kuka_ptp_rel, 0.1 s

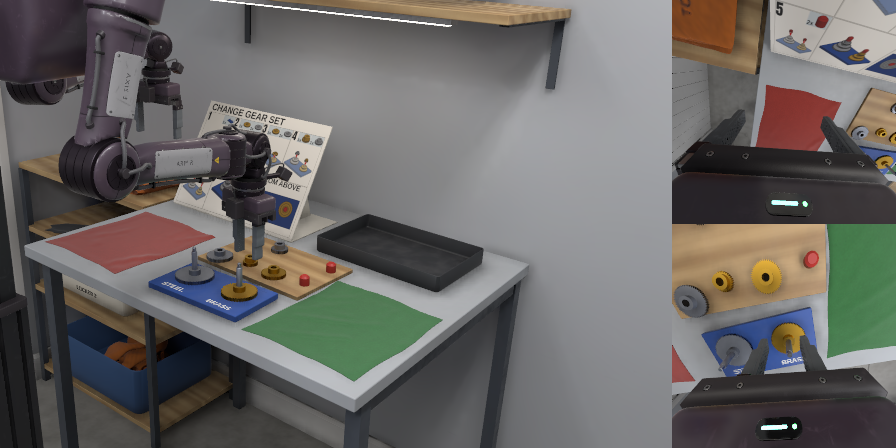R joints -20 -1 4 106 -6 -86 17, 343 -236 104, 0 0 -100, -25 -97 0, 44. L joints 31 -3 8 70 -34 -102 28, 589 212 231, 0 0 -100, 0 -100 0, 110. Torso joints 945. Base. Camera -752 -1012 674, 83 44 -36, 48 -87 5

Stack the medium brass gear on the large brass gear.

R: PTP_REL {A1 3.89, A2 0.37, A3 -0.37, A4 -4.52, A5 0.30, A6 0.66, A7 0.12}
L: PTP_REL {A1 -0.14, A2 -0.06, A3 0.08, A4 0.27, A5 -0.05, A6 -0.10, A7 -0.01}
